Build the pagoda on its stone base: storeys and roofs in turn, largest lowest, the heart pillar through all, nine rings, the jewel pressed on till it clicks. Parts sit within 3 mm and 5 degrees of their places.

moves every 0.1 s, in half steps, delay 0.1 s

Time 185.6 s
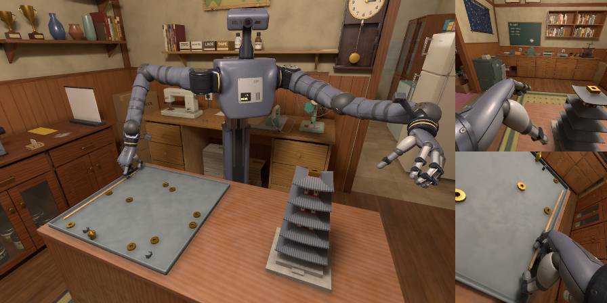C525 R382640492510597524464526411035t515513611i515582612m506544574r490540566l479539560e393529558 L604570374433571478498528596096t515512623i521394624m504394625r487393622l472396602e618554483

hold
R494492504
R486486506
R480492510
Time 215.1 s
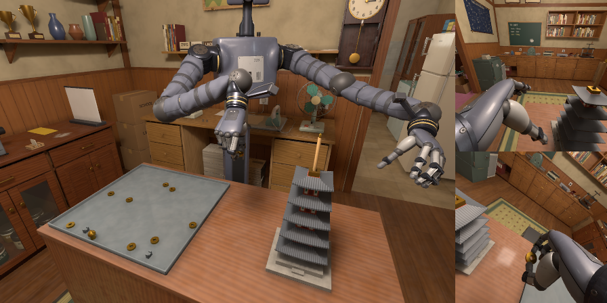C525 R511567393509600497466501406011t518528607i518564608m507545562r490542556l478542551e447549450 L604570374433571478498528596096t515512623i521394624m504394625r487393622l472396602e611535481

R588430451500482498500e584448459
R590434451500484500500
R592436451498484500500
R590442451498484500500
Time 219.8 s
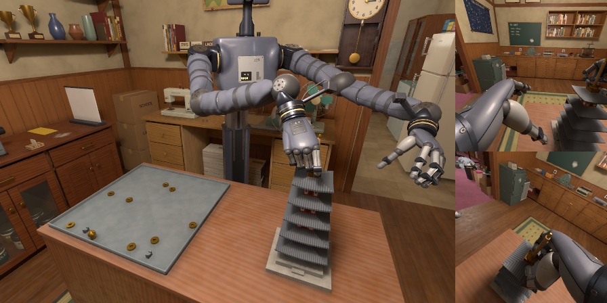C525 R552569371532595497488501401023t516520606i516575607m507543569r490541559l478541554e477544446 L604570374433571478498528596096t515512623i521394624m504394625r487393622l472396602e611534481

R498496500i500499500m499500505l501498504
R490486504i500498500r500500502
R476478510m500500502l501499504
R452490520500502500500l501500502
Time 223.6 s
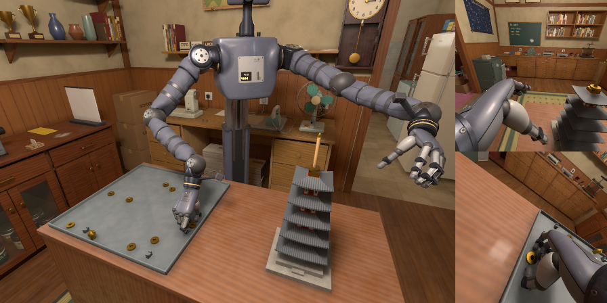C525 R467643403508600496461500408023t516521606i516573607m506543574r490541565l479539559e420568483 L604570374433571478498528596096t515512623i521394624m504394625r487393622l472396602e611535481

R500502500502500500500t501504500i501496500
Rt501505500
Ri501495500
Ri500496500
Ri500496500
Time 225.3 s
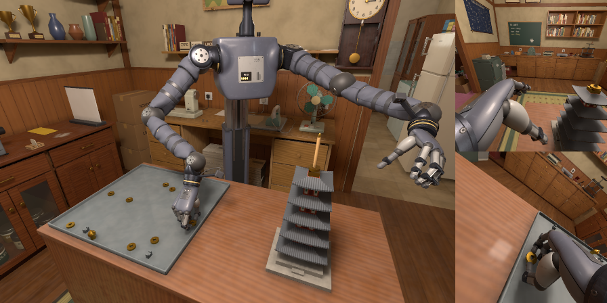C525 R467636403508600496461500408010t518528606i518564608m506543568r490541560l479540554e417564482 L604570374433571478498528596096t515512623i521394624m504394625r487393622l472396602e611535481

R518408492500494500500
R528396488500494500500m500500497r500501497l500500498
R538390486502494500500
R546390482502492500500
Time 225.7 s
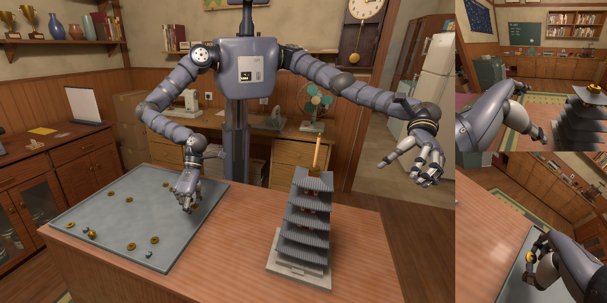C525 R472617401508600496464500407010t518528607i518564608m506544565r490542557l479540552e415559478 L604570374433571478498528596096t515512623i521394624m504394625r487393622l472396602e611535481

R556394478500492500500m500501498r499501499l500501499e526482454
R564400476500492500500e538484446
R570404474500492500500e550486442
R572406470500492500500
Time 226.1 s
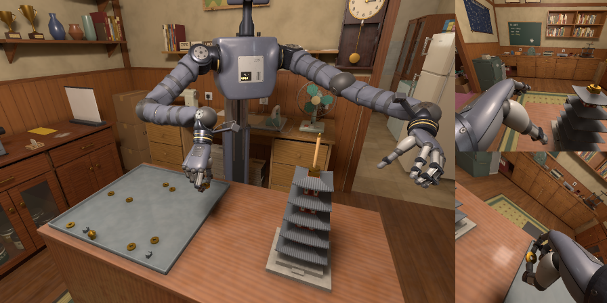C525 R487591395509600497471500404011t518529607i518564608m506545563r490542556l478541551e423555466 L604570374433571478498528596096t515512623i521394624m504394625r487393622l472396602e612535481

R578410471500492500500
R582414471500492500500
R584418469500492500500
R586422467500494500500
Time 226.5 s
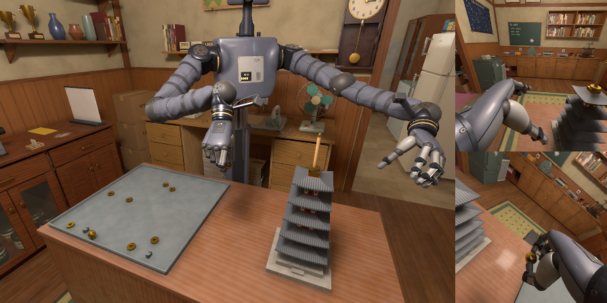C525 R502574390509600498476500403011t518529607i518564608m506545563r490542556l478541551e440550453 L604570374433571478498528596096t515512623i521394624m504394625r487393622l472396602e612535481

R590426467500494500500
R592428467500492500500e588448457
R594430465498492498500
R594434465498492498500
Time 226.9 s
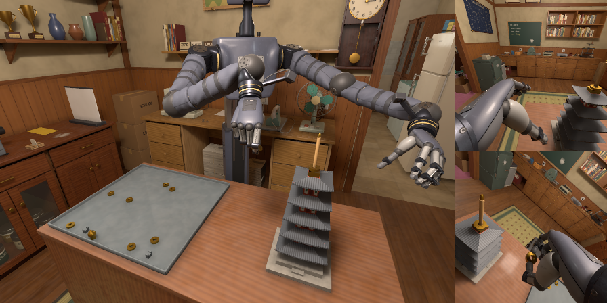C525 R523557382509600499482500402011t518529607i518564608m506545563r490542556l478541551e461539444 L604570374433571478498528596096t515512623i521394624m504394625r487393622l472396602e612535481

R592442467500492500500
R588450467498494500500
R576462471498496500500
R562474476
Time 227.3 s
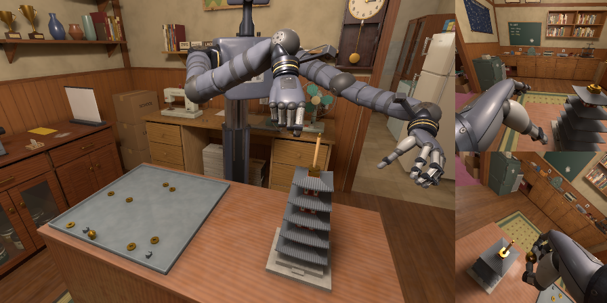C525 R543545375509600499487500401011t518529607i518564608m506545563r490542556l478541551e482527442 L604570374433571478498528596096t515512623i521394624m504394625r487393622l472396602e612535481

R542492484498498498500
R524506490
hold
hold
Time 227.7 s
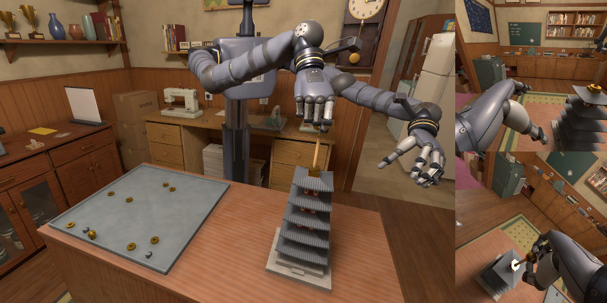C525 R551544372509600499488500401011t518529607i518564608m506545563r490542556l478541551e489523443 L604570374433571478498528596096t515512623i521394624m504394625r487393622l472396602e612535481

R500500500
hold
R500500500
R498508500
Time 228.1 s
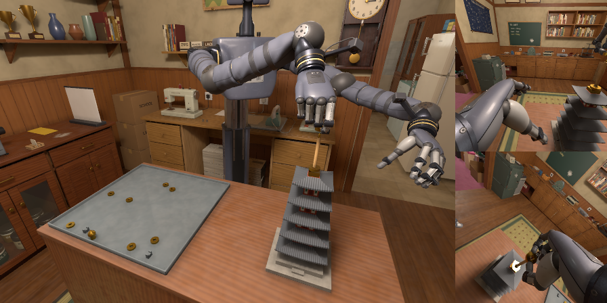C525 R552544372509600499488500401011t518529607i518564608m506545563r490542556l478541551e489523443 L604570374433571478498528596096t515512623i521394624m504394625r487393622l472396602e612535481

R498516500500500498500
R498526500500500492500
R498534500498500486500
R498544500498500484500
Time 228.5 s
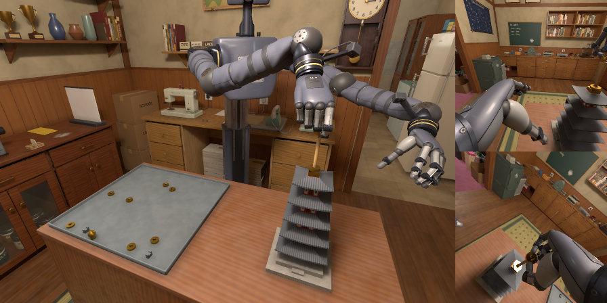C525 R551548371513599499488500401011t518529607i518564608m506545563r490542556l478541551e486529443 L604570374433571478498528596096t515512623i521394624m504394625r487393622l472396602e612535481

R498550500498500482500e470544504
R500552500498500482500e470542506
R498550500498500484500
R500544500498500490500
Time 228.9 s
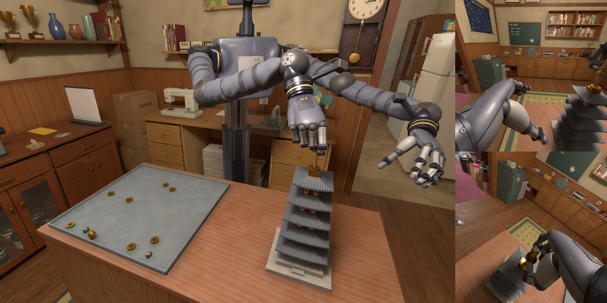C525 R552561371527596497488500401011t518529607i518564608m506545563r490542556l478541551e479539444 L604570374433571478498528596096t515512623i521394624m504394625r487393622l472396602e611535481

R500534500
R500524502
R500518502
hold
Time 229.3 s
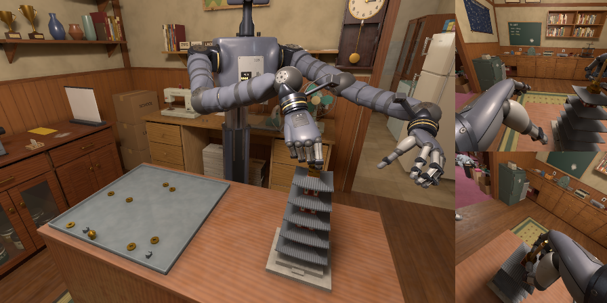C525 R552566371529596497488500401011t518529607i518564608m506545563r490542556l478541551e478542446 L604570374433571478498528596096t515512623i521394624m504394625r487393622l472396602e611535481

hold
hold
R500500500
Rt500502499i500496498l500501500
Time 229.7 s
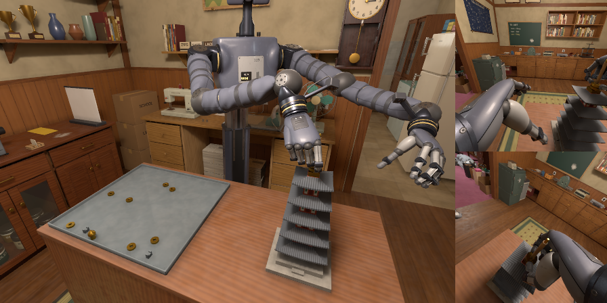C525 R552567371529596497488500401011t518529607i518564608m506545563r490542556l478541551e478542446 L604570374433571478498528596096t515512623i521394624m504394625r487393622l472396602e611535481

Rt500501500i500498500
Rt500499500i500501500l500499500
Rt499498500i500502500l500499500
Rt499496501i500503500
